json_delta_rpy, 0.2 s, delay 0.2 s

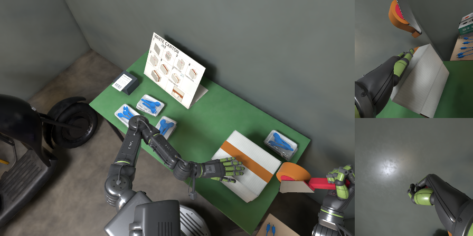R 553 -269 582, 39 80 45, 91 -42 -4, 0, tips 36 65 102, 21 42 64, 5 40 64, -10 36 61, -22 34 59. L 390 -13 219, 30 -24 -92, -70 59 -39, 22, tips 56 -104 74, 27 -137 104, 5 -146 110, -17 -144 98, -40 -125 83. Base. Camera 110 -99 1311, 29 36 -89, 68 -73 -7

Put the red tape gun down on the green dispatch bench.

{"right": {"position": {"x": 0.6, "y": -0.6, "z": 1.6}, "rotation": {"roll": -0.4, "pitch": -0.1, "yaw": 0.0}}, "left": {"position": {"x": 0.0, "y": -0.4, "z": 0.0}, "grip": 0.31}}
